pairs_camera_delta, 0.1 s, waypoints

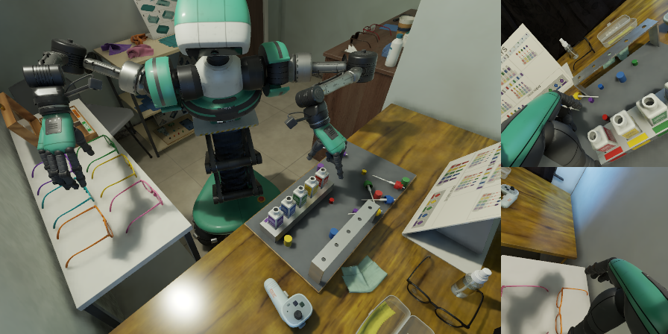R -420 -1 643, 5 71 70, 22 68 -70, 96, tips 15 -12 123, 21 106 124, 4 106 125, -13 107 122, -28 104 102. L 235 -3 797, 3 69 72, -69 -51 52, 72, tips 15 12 123, 16 -105 124, 6 -44 75, -10 -40 66, -21 -39 59. Base. Camera 706, -5 -71 -70

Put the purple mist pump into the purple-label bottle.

R: position x=+0 y=+0 z=+0 | L: position x=+22 y=-16 z=+27 rotation rx=-1.6 ry=+5.3 rz=+9.5 grip=-20 thumb thumb_x=+0 thumb_y=-13 thumb_z=+1 index index_x=+0 index_y=+18 index_z=+2 middle middle_x=+0 middle_y=+0 middle_z=+0 ring ring_x=+0 ring_y=+0 ring_z=-1 little little_x=-1 little_y=+0 little_z=-1 | base forward=+0 left=+0 turn_left=+0.0
